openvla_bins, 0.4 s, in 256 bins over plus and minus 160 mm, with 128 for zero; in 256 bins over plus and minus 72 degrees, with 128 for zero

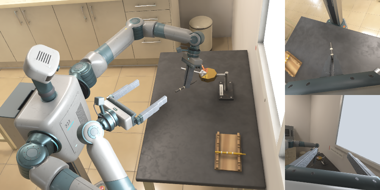R 24 -12 1077, 72 -50 48, 68 43 -59, 128. L 240 -53 1665, -13 91 40, -38 -42 82, 9. Camera 1257, -15 -72 -68

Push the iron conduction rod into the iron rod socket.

128 128 128 128 128 128 255 132 117 138 129 132 137 0
